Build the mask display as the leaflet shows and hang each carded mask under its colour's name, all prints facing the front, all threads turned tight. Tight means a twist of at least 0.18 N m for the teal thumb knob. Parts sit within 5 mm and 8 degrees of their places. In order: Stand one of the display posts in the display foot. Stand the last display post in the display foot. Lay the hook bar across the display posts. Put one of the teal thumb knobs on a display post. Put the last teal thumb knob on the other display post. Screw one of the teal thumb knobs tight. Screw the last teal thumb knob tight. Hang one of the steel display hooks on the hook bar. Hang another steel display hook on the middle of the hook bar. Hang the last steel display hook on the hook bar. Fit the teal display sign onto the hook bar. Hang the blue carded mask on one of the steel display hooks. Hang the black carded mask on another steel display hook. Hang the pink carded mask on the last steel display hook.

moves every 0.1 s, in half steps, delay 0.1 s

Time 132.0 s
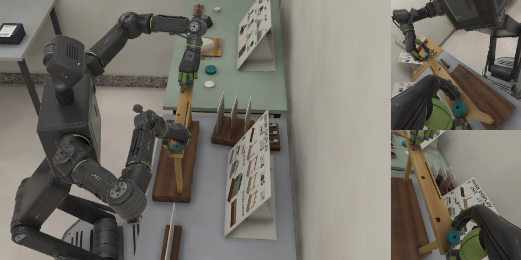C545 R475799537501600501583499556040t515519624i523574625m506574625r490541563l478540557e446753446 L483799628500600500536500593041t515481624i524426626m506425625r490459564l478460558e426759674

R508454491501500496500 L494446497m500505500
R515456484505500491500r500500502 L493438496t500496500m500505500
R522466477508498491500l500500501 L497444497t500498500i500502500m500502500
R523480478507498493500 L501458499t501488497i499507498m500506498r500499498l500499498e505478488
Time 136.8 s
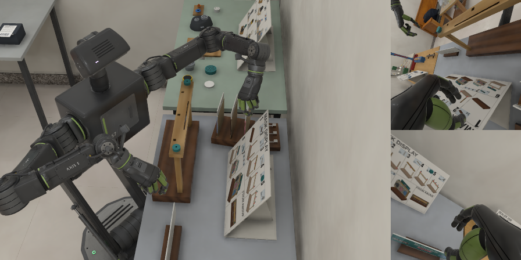C545 R459788483509600498597491477040t515519624i523575625m506574625r490540566l478540559e364753452 L548800588532594488566487574028t515475625i524431625m506432625r490460566l479461560e507773664

L537528586493472505500
L543536580493472507500
L546548568495472512500e481518515
L549558556498470514500
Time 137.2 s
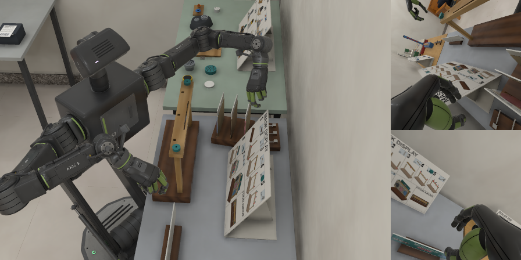C545 R459788483509600498597491477040t515519624i523575625m506574625r490540566l478540559e364754452 L559810607528595489548496588028t515475625i524431625m506432625r490460566l479461560e500778671

L547568538499470518500
L545576520499472518500
L541586503501474517500
L536588490502474515500
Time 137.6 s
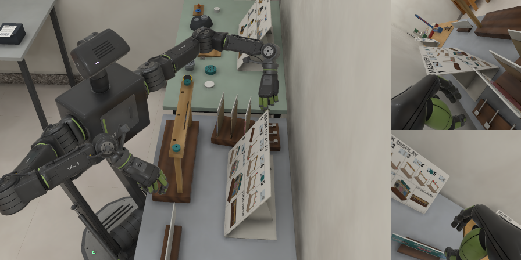C545 R459788483509600498597491477040t515519624i523575625m506574625r490540566l478540559e364754452 L569828610515599493528502596028t515475625i524431625m506432625r490460566l479461560e504777668

L532590478503476514500e540488460
L529588469503478514500e545488454
Re501496501 L524584462503482511500e546494447
L518576462505484510500e540504448
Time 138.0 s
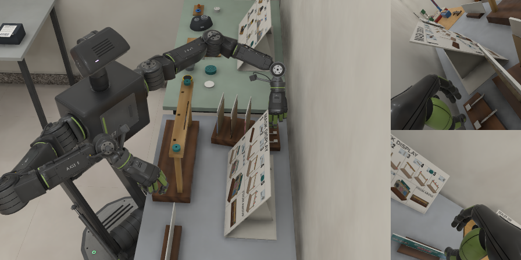C545 R459788483509600498597491477040t515519624i523575625m506574625r490540566l478540559e364753452 L575848603505600498513502599028t515475625i524431625m506432625r490460566l479461560e513776658

Re501500501 L513556468502486507500e530514459
L505540477502490504500
L502520489
L500504494
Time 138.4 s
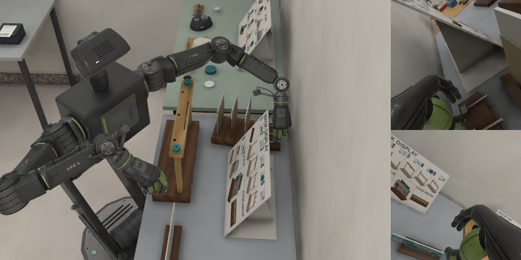C545 R459788483509600498597491477040t515519624i523575625m506574625r490540566l478540559e364753452 L576856599501600499507501600028t515475625i524431625m506432625r490460566l479461560e518778651

hold
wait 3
L499496499
L499494499
hold
